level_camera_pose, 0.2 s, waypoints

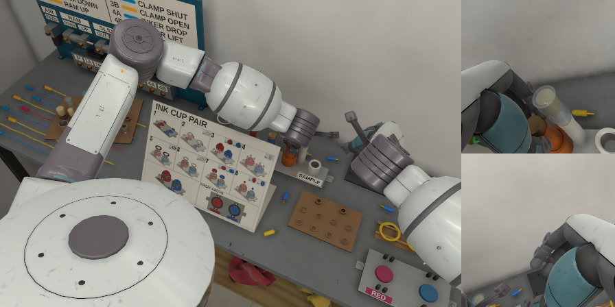R 317 724 587, -26 81 52, 89 -1 46, 41, tips 22 28 153, 34 89 155, 9 89 155. L 202 951 764, 1 100 2, 4 2 -100, 24, tips 22 -35 153, 34 -80 154, 8 -79 154. Base. Camera 1059, 0 80 61, 100 -1 0
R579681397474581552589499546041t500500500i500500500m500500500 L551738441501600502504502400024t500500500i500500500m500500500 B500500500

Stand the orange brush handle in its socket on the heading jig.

R579681397474581552589499546044t500495501i499506501m499495497 L550738441501600502504502400009t502482495i498510497m500510496
